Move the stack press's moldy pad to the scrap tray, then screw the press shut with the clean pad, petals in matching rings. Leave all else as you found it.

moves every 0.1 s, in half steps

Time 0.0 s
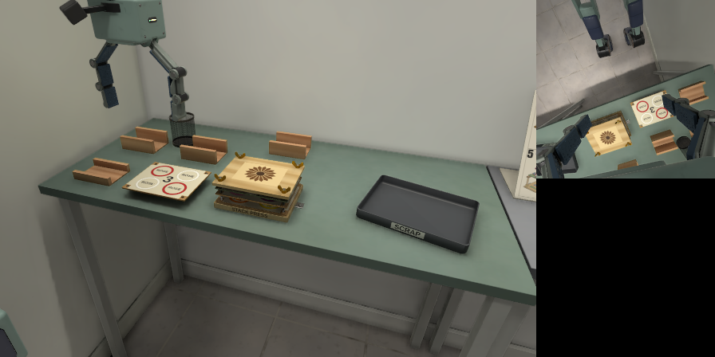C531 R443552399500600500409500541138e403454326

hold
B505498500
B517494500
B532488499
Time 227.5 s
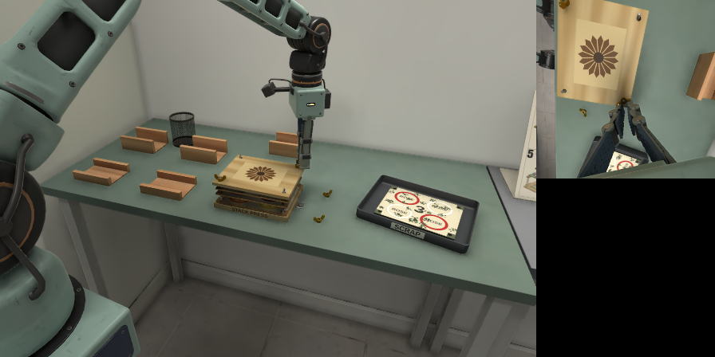C531 R519594438502600501490499599009e457492381

R474500496499532507500
R474500496499524507500
hold
hold
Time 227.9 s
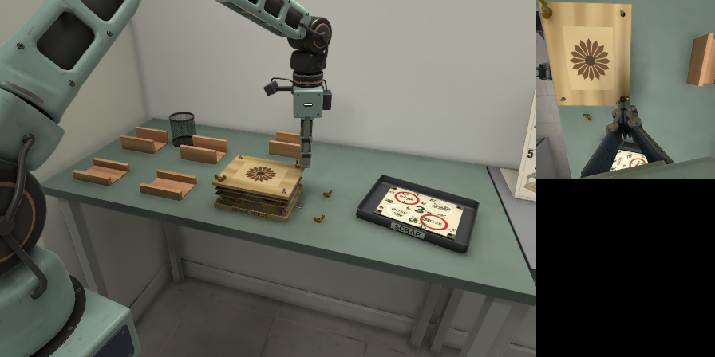C531 R520594437503600501505499600000e456492382

hold
R466500497498514510500
R467500499498528510500
R467500499498520510500
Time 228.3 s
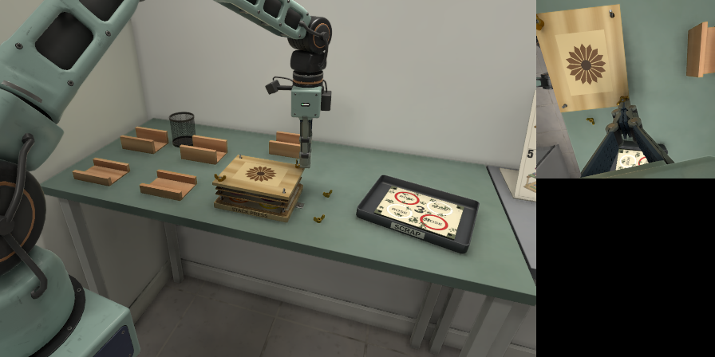C531 R520594437503600501517499599000e456492382

hold
R468500501499498507500
hold
hold
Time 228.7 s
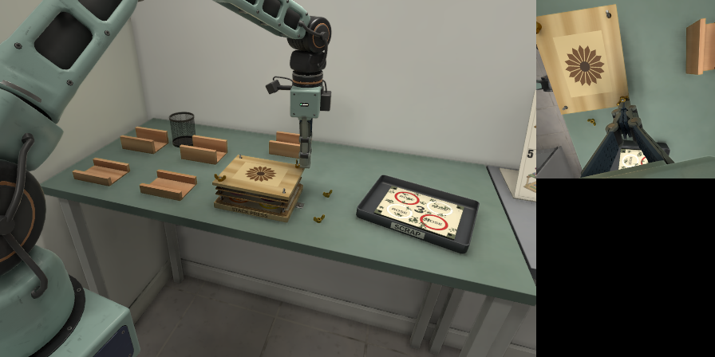C531 R520594437503600501520498598000e455492382

R466502502500528509500
R466500502500554509500
R467500506500540509500
R466500508
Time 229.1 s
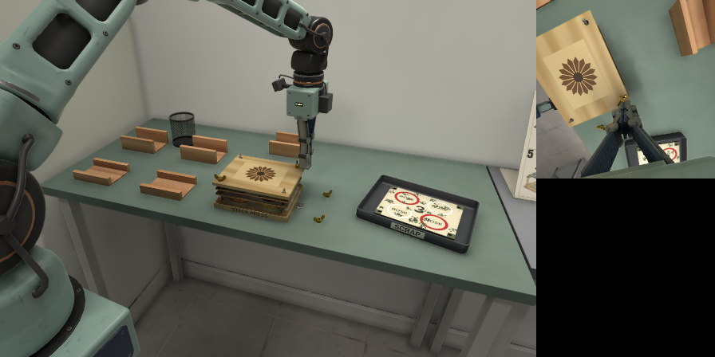C531 R520594436502600500546499589000e454493383

hold
hold
hold
R497498499500500500500
hold
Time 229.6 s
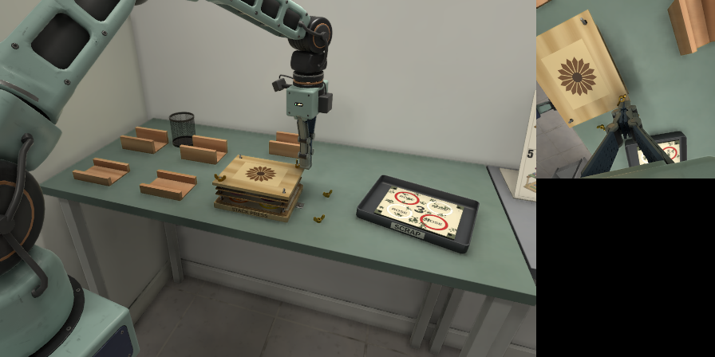C531 R520594436504600500546498589000e454493383

R494498501
hold
hold
R494492501
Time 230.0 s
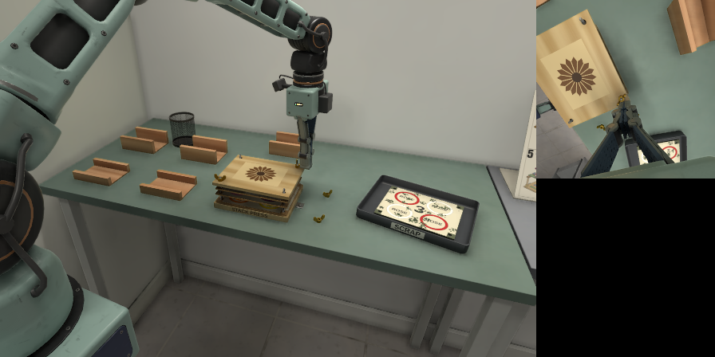C531 R520594436503600500547498588000e454493383

R494484501500498504523
R491474500501502508500
R489470500501508508500
R480478504501516506500
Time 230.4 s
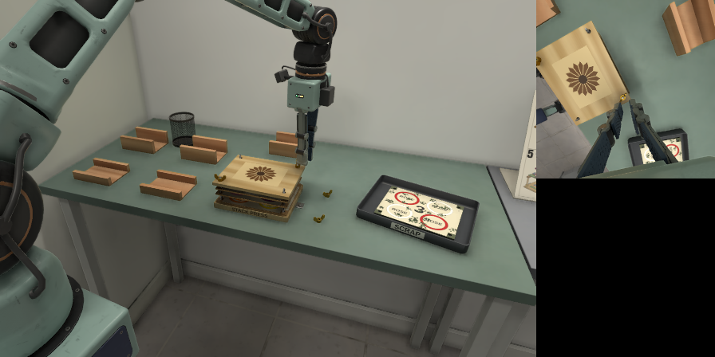C531 R519589436499600501551500586023e455492382

R477490508499524503500
R481498506498524501500
R485500505500524500500
R492500501500542500500
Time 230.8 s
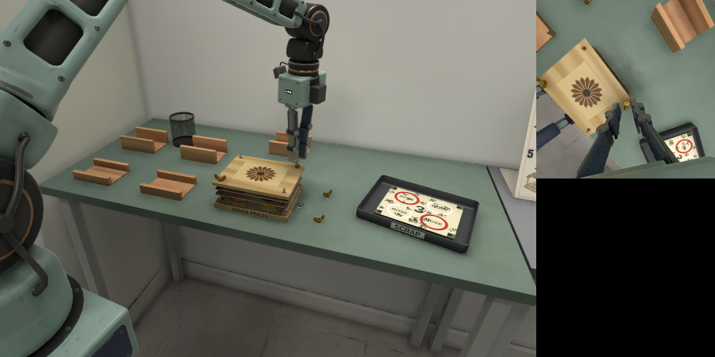C531 R515589437499600501567500574023e452492383

R497500499500562500500
R500500500498572501500
R500500500498576501500
R499500503500576500500
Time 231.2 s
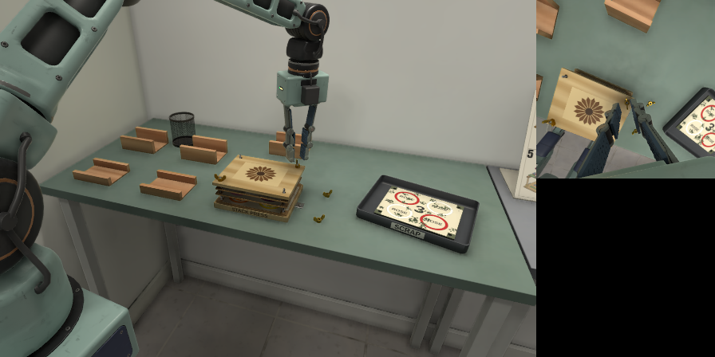C531 R515589437498600500596501528023e450494385

R498500501500570500500
R500500500500544500500
hold
hold
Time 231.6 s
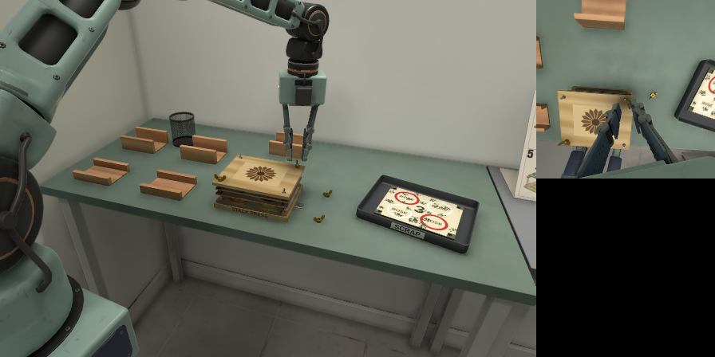C531 R515589437498600501600502502023e448495386

hold
R500506500
R500512500
R502520499
R502524499
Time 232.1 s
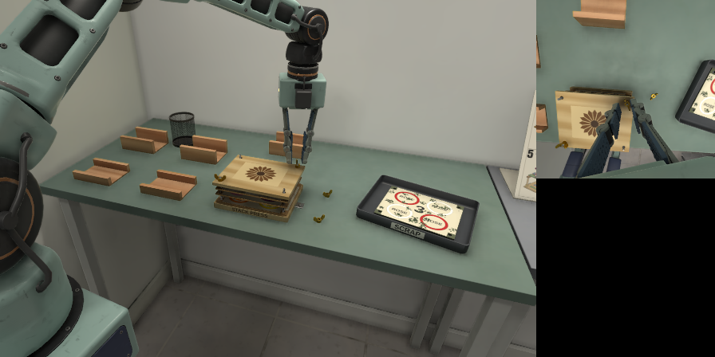C531 R515591437498600501600502502023e449496386

R502520499
R502512499
R500506500
hold
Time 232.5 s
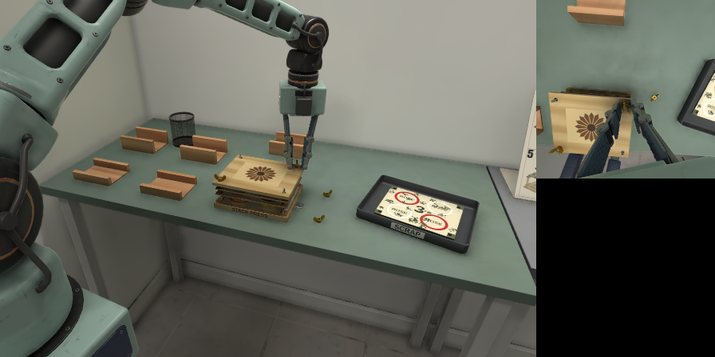C531 R515594437498600501600502502023e449497387

hold
R500500500500500500477
hold
hold
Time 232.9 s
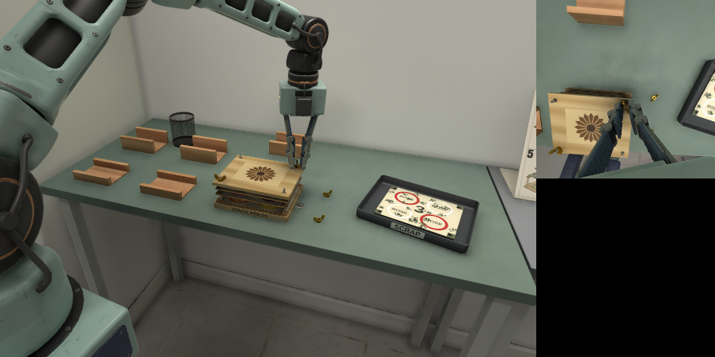C531 R516594437499600501600501502011e449497387

hold
hold
hold
R496500500498510501500
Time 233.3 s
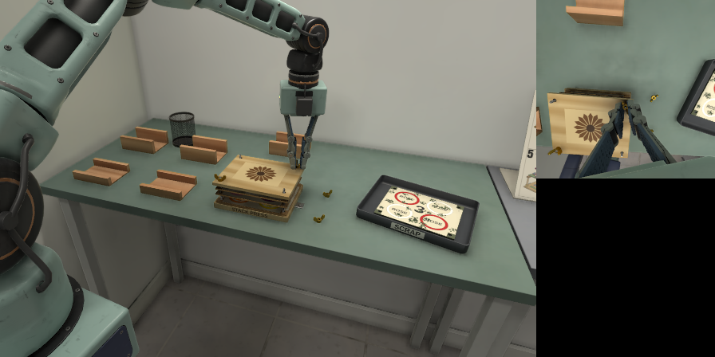C531 R516594437499600501600501502010e449497387

R496500500498530501500
R496500500500532500500
R496500502500518500500
hold
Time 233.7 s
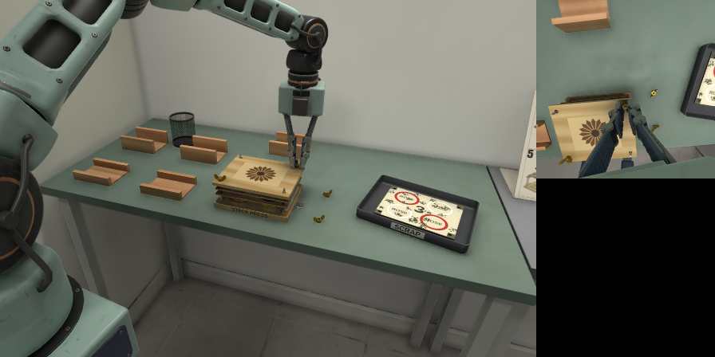C531 R516594437499600500599501485010e448498388

hold
R496500500501518502500
R496500500501532502500e490508507
R496500500500526500500
